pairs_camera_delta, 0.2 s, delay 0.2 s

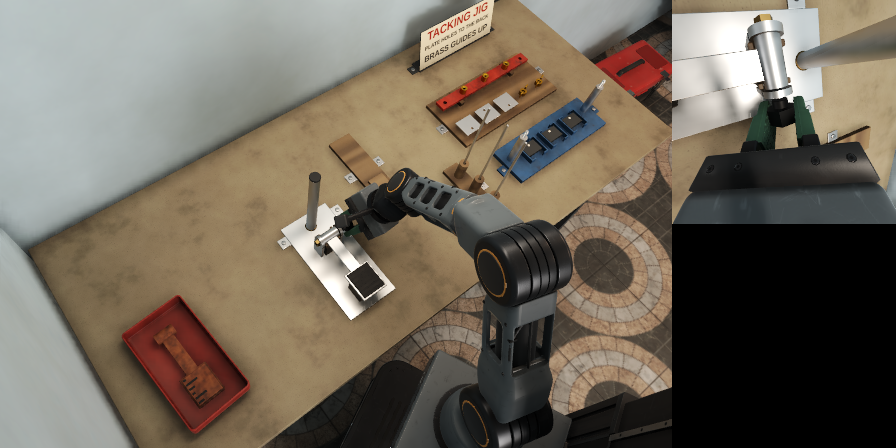R 28 -3 1181, -58 29 76, -51 -86 -6, 25. Base. Camera 1088, 8 -47 -88

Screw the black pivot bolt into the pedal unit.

position x=+1 y=+2 z=+0 rotation rx=-16.0 ry=+10.0 rz=-7.3 grip=-25 | base forward=+0 left=+0 turn_left=-0.1
